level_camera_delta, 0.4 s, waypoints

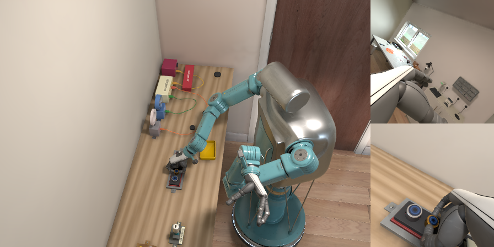R -119 1665 1062, -7 95 -30, -98 -1 17, 11, tips 18 28 106, 18 65 108, 6 45 63. L 145 1130 565, -61 15 -78, -78 4 62, 96, tips 15 12 123, 21 -106 124, 4 -106 125. Base. Camera 1691, -3 77 64, 100 4 0

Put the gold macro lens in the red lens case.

R500504500500500500502t500498500i500502500m500500500 L500500500 B500500500
